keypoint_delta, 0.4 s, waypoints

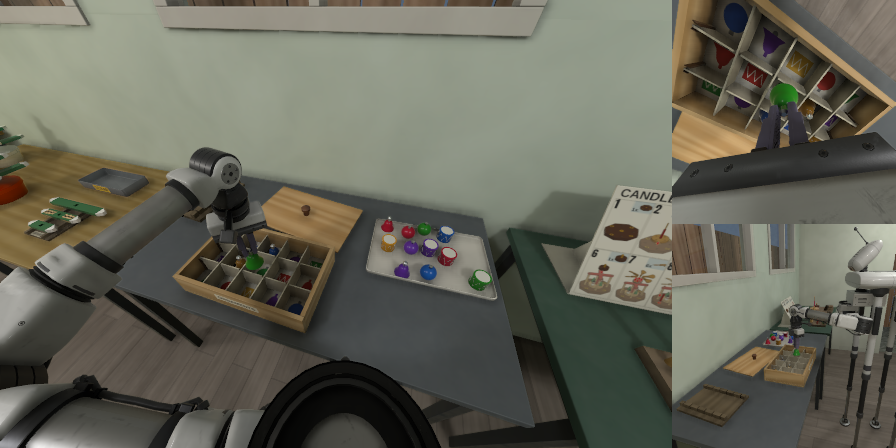R -214 433 353, 0 100 -1, -89 -1 -45, 12. Base. Camera 582, 0 70 72, 100 0 0

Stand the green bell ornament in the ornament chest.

R342516499496501498504501502 B500500500
